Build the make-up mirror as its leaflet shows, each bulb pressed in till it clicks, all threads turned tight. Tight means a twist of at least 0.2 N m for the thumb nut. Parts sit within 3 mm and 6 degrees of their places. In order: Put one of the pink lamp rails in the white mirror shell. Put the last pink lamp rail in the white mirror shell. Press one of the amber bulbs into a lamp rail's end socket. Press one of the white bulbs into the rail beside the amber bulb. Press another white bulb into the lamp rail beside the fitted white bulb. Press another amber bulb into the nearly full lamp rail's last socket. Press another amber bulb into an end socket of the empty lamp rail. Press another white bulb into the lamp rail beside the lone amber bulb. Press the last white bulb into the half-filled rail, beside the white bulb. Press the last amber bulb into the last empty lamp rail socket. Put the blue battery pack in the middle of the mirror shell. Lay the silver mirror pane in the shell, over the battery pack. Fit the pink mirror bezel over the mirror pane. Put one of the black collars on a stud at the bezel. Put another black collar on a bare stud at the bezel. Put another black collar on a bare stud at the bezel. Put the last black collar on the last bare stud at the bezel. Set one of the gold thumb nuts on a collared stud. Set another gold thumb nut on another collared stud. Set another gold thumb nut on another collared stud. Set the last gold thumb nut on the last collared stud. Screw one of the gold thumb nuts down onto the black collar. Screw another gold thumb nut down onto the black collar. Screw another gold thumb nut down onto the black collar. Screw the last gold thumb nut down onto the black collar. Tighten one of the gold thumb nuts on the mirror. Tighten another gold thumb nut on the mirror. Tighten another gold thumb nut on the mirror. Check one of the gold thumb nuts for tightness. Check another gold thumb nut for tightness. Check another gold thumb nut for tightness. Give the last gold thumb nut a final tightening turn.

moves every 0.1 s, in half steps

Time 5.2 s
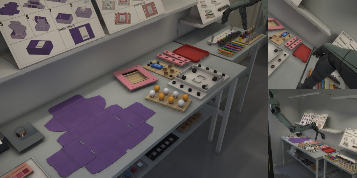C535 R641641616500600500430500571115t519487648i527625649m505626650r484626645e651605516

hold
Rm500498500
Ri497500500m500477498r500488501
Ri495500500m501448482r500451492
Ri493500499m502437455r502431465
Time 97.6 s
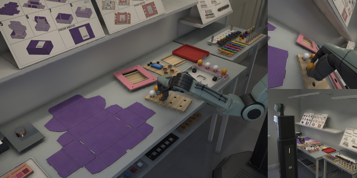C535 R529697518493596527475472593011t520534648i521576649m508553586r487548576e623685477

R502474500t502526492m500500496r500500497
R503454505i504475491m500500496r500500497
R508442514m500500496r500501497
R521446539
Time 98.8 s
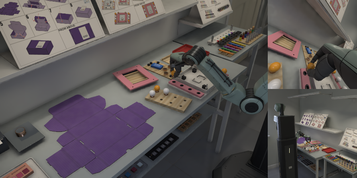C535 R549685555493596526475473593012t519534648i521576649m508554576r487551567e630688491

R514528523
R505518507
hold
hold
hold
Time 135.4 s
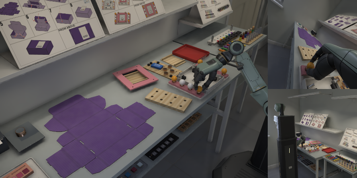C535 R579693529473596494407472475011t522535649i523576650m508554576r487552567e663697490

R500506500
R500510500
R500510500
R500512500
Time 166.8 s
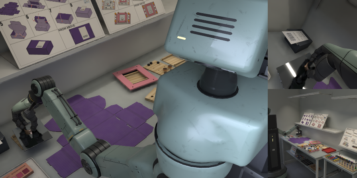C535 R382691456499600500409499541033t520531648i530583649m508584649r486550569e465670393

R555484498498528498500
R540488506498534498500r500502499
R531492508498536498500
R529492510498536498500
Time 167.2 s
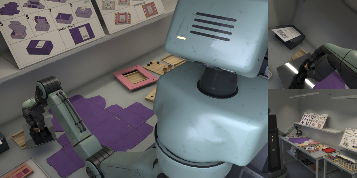C535 R391689457499600500422500562033t520531648i530583649m507584649r486552567e469676390

R530492512500536498500
R532492514500536500500
R534492515500536500500
R536494515500536498500
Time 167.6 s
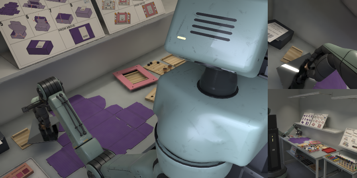C535 R398687461499600500442500582033t520531648i530583649m507584649r486552567e470678389

R536494515500536498500
R536492515500536498500
R535492517500536498500
R533492517500536498500
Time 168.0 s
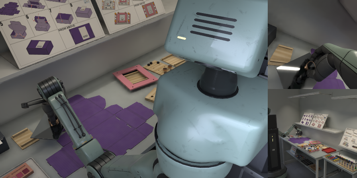C535 R406686465499600500467500594033t520531648i530583649m507584649r486552567e470679388

R533492517500536498500
R536492515500536500500
R536492515500536500500
R536494515500536498500
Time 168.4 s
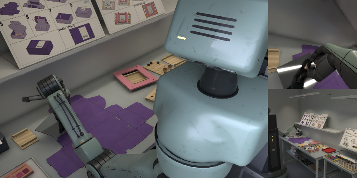C535 R414685468499600500494500600033t520531648i530583649m507584649r486552567e469678389

R535494517500536498500
R533494517500536498500
R532492514500534500500
R530492514500528500500
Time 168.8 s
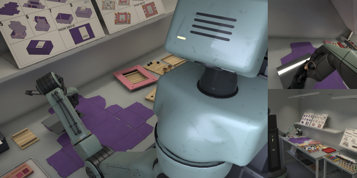C535 R421683472499600500520500598033t520531648i530583649m507584649r486552567e468676390

R522496510498522498500
R515496507500514498500t501525493m500489497
R506498501500506500500
hold
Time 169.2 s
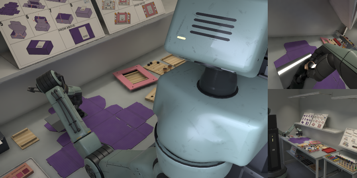C535 R423683473499600500529500596033t519531648i530583649m508584649r486552567e468675392

R500498500
hold
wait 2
B498500499
B492500499
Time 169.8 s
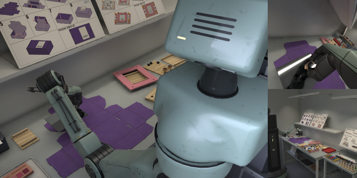C535 R424683473500600500529500596033t519531648i530583649m508584649r486552567e468675392

B485500500
B478500501
B472500500
B466500500
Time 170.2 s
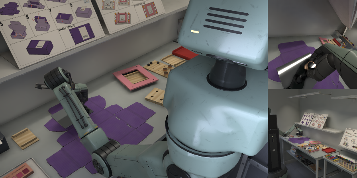C535 R430683480500600500529500596033t519531648i530583649m508584649r486552567e475675398

B461500500
B456500500
B451500500
B447500500
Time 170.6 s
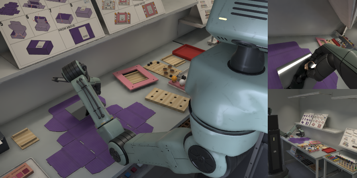C535 R444683493500600500529500596033t519531648i530583649m508584649r486552567e489675411

B443500500
B440500500
B438500500
B437500500
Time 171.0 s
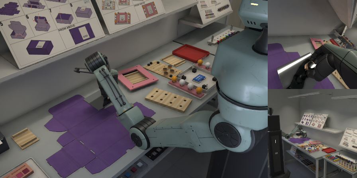C535 R463683511500600500529500596033t519531648i530583649m508584649r486552567e508675429

B436500500
B436500500
B437500500
B438500500
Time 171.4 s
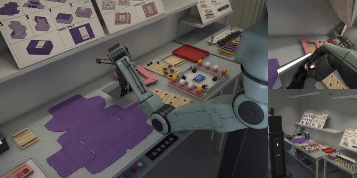C535 R484683530500600500529500596033t519531648i530583649m508584649r486552567e528675448

B440500500
B443500500
B446500500
B450500500
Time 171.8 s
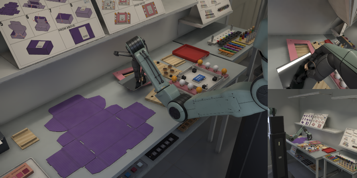C535 R502683547500600500529500596033t519531648i530583649m508584649r486552567e547675466

B455500500
B460500500
B466500501
B472500501
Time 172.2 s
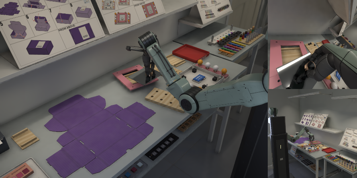C535 R515683560499600500529500596033t519531648i530583649m508584649r486552567e560675478

B478500500
B485500500
B491500500
hold
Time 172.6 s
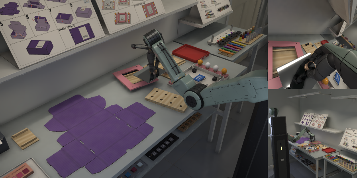C535 R520683564499600500529500596033t519531648i530583649m508584649r486552567e565675483

hold
hold
hold
hold
